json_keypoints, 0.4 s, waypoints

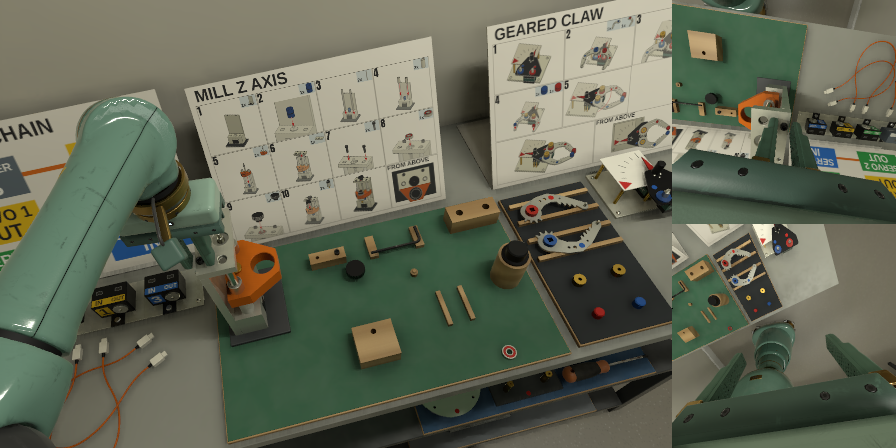R 423 -198 426, 0 0 -100, 0 -100 0, 110. L 452 514 237, 0 0 -100, -11 99 0, 18. Base. Camera 137 304 737, 58 5 -82, -2 -100 -7
{"right": {"points": [423.6, -198.4, 546.0, 423.1, -133.5, 426.0, 423.2, -263.5, 426.0]}, "left": {"points": [452.2, 513.5, 356.5, 450.4, 532.5, 236.5, 454.4, 494.9, 236.5]}, "base": [0.0, 0.0, 0.000]}

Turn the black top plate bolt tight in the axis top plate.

{"right": {"points": [423.3, -198.5, 546.3, 422.9, -133.5, 426.3, 423.0, -263.5, 426.4]}, "left": {"points": [451.9, 513.7, 356.7, 436.0, 524.5, 236.8, 467.4, 503.5, 236.7]}, "base": [0.0, -0.1, 0.000]}
